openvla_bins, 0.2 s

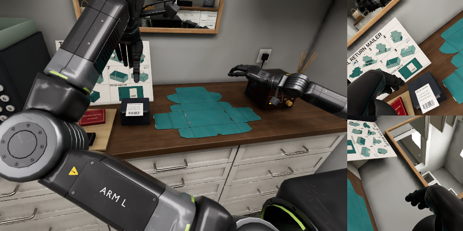R 300 -150 820, -37 13 92, -69 -70 -18, 96, tips 15 -12 123, 21 106 124, 4 106 125, -13 107 122, -28 104 102. L -115 -135 535, -6 82 58, 22 57 -79, 96, tips 15 12 123, 21 -106 124, 4 -106 125, -13 -107 122, -28 -104 102. Base. Camera 485, 6 -81 -58

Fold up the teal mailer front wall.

134 148 138 96 130 138 255 128 128 128 128 128 128 128 128 128 128 128 128 128 128 128 128 128 128 128 128 128 255 128 128 128 128 128 128 128 128 128 128 128 128 128 128 128 128 128 128
